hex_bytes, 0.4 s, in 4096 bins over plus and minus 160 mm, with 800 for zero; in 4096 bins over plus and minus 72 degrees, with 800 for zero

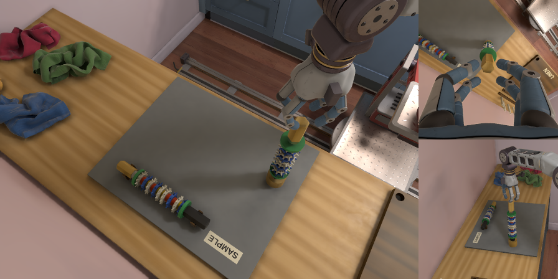R 170 481 311, 0 100 0, 99 0 12, 30, tips 19 -23 146, 18 23 146, -18 23 146, -18 -23 147. Base. Camera 853, -3 88 47, 100 4 0

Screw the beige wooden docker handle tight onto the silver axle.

7F3801881800800800C35800800800800800800800800800800800800800800800
